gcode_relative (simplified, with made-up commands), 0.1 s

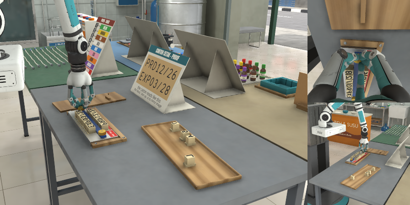R 366 290 46, 1 1 -100, 74 -67 0, 14, tips 0 -11 142, 11 -4 142, 11 10 143, -4 19 145, -12 -14 144. Base. Camera 197 -1053 530, 33 88 -34, 94 -34 0

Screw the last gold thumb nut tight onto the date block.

G91 G1 X-1.0 Y-0.6 Z1.0 A0.0 B0.0 C0.0 S38.9
M100 (thumb) 0.0 -4.4 0.9
M100 (index) 5.2 -2.2 0.8
M100 (middle) 3.1 4.9 0.9
M100 (ring) -3.8 4.9 0.8
M100 (little) -6.0 -2.2 0.9
